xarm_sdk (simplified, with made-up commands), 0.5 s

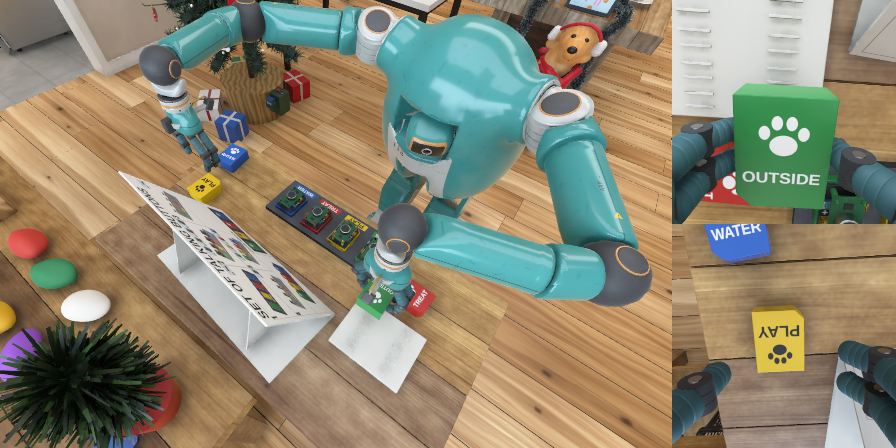R 555 -371 132, 0 1 -100, -14 99 1, 71, tips 0 -45 145, 12 44 146, -12 44 146. L 491 180 93, 1 0 -100, 15 -99 0, 52, tips 0 34 145, 12 -35 146, -12 -35 147. Base. Camera 757 289 711, -43 -39 -82, -70 71 4
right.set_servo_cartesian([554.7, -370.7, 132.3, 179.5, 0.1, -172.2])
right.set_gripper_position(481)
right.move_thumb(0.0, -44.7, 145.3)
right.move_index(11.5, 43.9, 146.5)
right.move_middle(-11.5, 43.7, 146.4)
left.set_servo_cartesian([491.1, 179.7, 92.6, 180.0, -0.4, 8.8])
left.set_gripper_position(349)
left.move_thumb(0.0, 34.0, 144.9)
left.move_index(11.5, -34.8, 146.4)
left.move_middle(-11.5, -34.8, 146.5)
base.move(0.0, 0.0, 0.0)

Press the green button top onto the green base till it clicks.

right.set_servo_cartesian([555.0, -370.5, 132.6, 179.5, 0.1, -172.2])
right.set_gripper_position(484)
right.move_thumb(0.0, -45.0, 145.3)
right.move_index(11.5, 44.3, 146.5)
right.move_middle(-11.5, 44.1, 146.4)
left.set_servo_cartesian([402.5, 98.7, 94.0, 179.4, 0.1, 7.8])
left.set_gripper_position(249)
left.move_thumb(0.0, 6.7, 136.9)
left.move_index(11.5, -12.0, 141.4)
left.move_middle(-11.5, -12.0, 141.5)
base.move(0.1, -0.1, 0.0)
